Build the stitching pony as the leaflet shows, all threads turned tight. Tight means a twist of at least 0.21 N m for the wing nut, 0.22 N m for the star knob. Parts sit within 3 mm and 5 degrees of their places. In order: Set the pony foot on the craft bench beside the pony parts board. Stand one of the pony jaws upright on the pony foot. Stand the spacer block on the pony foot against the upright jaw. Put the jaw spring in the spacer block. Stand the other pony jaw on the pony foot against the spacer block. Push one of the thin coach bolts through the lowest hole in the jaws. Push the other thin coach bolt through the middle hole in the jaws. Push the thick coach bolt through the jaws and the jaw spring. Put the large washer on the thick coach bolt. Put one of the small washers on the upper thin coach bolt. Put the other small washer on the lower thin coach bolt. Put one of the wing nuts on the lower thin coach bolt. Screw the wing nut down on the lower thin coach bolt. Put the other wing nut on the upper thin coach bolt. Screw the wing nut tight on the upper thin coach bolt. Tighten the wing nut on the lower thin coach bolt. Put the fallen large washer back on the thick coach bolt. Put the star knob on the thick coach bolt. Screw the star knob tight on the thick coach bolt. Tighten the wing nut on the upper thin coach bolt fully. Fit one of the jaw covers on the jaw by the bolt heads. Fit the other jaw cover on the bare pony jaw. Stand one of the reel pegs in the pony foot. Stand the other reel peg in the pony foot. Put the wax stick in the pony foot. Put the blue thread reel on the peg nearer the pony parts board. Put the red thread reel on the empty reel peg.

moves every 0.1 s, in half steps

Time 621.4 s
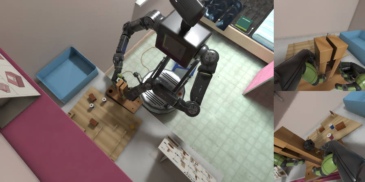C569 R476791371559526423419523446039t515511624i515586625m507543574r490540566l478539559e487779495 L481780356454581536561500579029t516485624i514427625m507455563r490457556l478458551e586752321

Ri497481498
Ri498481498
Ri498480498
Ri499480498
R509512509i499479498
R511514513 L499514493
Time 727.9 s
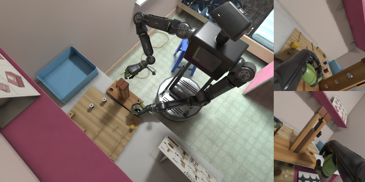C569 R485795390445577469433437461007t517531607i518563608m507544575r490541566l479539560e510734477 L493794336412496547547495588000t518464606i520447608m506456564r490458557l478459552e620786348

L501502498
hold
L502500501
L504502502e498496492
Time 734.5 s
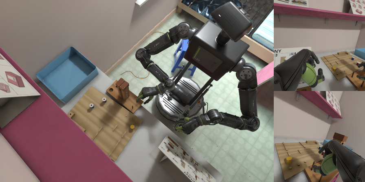C569 R510780337453580462413450503030t515516624i515577625m506544575r490540566l479539560e514762421 L560752296432570522558534574008t518469606i518436608m506456574r491460566l479461559e676762302

R482502412491516470500e530504425 L578454458469502478500
R479508418493516471500e532500429 L578454458469502478500
R476516423493516471500e532496433 L578456458469502478500
R472524430496518470500e532492438 L577458460470502479500
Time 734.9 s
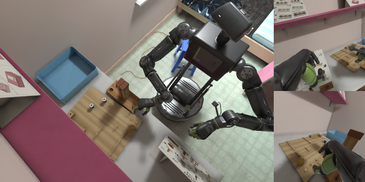C569 R506783319467587463406471517030t515516624i515577625m506544575r490540566l479539560e520762405 L578744286444583504565540564008t518469606i518436608m506456574r491460566l479461559e690745298

R468532439499518470500e527484442 L577458460470500479500
R465538444500516470500e525478446 L575456459468500480500
R462544449500516470500 L575456459468502480500
R463542455501516473500 L570460463472502480500
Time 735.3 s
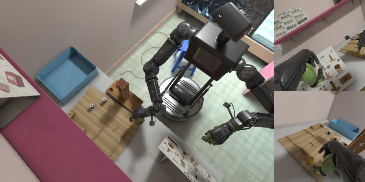C569 R500793306483593467405493529030t515516624i515577625m506544575r490540566l479539560e527758392 L595735276457589484572544554008t518469606i518436608m506456574r491460566l479461559e704731301

R471534466502512480500 L557468472477500483500
R479520479501508487500 L537478482485500490500
R486506492 L517490494493500496500
hold
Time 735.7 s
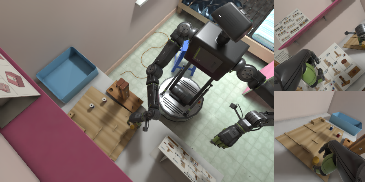C569 R497797302489594469406501534030t515516624i515577625m506544575r490540566l479539560e532755385 L602731271463590476575544550008t518469606i518436608m506456574r491460566l479461559e710725305

hold
hold
hold
R500498504
R497498505 L498498504
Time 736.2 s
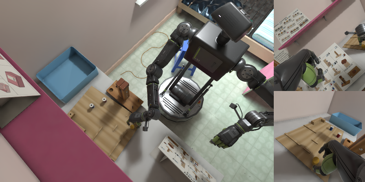C569 R497797302489594469406500534030t515516624i515577625m506544575r490540566l479539560e532755385 L602731271463590476575544550008t518469606i518436608m506456574r491460566l479461559e710724305

R496498507
R497498505
hold
hold
R499512502
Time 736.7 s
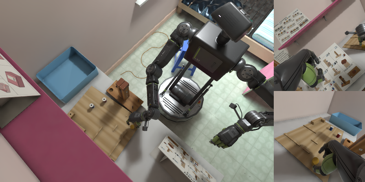C569 R496797302489594469406500534030t515516624i515577625m506544575r490540566l479539560e531755386 L602731272463590476575544550008t518469606i518436608m506456574r491460566l479461559e710725305

R497528501
R499532502
R499526502497500501500
R499520502
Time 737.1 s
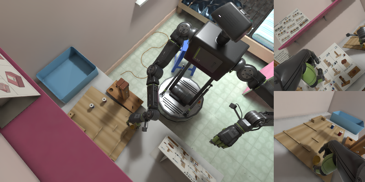C569 R496803302489594468406501534030t515516624i515577625m506544575r490540566l479539560e533757385 L602731271463590476575544550008t518469606i518436608m506456574r491460566l479461559e710725305

R500518504
hold
R501502503
hold
hold
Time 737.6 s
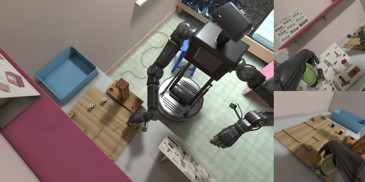C569 R496806302489594468406500534030t515516624i515577625m506544575r490540566l479539560e534758386 L602731272463590476575544550008t518469606i518436608m506456574r491460566l479461559e710725305

Rt500506500i500495500
hold
Rt500506500i500495500
Rt500505500i500495500
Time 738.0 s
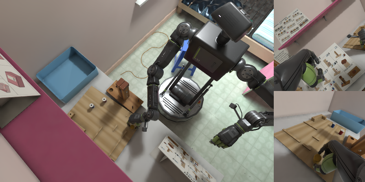C569 R496806302489594468406500534021t515522624i515572625m506544575r490540566l479539560e534758386 L602731272463590476575544550008t518469606i518436608m506456574r491460566l479461559e710725305

Rt500504500i500495500
Rt500504500i500495500
Rt500504500i500495500
Rt500505500i500497500
Rt500503499i500496499m500500499
Rt500508498i501491498m500500497r500500498l500501498
